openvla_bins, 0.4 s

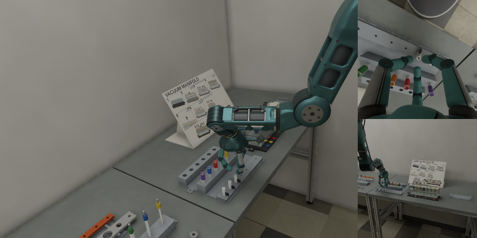R 206 177 992, 15 90 42, -70 40 -59, 22, tips 0 -19 152, 17 10 153, -17 10 152. Base. Camera 674, -15 -90 -41

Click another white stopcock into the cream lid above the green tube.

130 148 135 127 127 127 39 128 128 128 128 128 128 128 128 128 128 128 128
